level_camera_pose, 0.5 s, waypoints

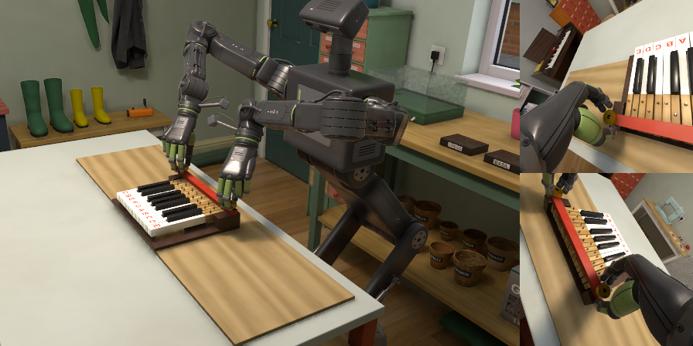R -195 591 1411, 0 100 -1, -34 -1 -94, 35, tips 15 22 124, 24 72 126, 7 72 125, -10 40 66, -21 39 59. L -50 589 1189, 0 100 1, 33 -1 94, 34, tips 15 -22 124, 24 -71 125, 6 -71 125, -10 -40 66, -22 -39 59. Base. Camera 675, 1 40 92, 100 -4 0
R451648603500600499466499406035t500500500i500500500m500500500r500500500l500500500 L488647547500600501533499594034t500500500i500500500m500500500r500500500l500500500 B500500500

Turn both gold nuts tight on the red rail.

R451648603500600499529499404035t499500500i500501500r500499499 L488647547500600500469500595034i500501500m500501500r500501498
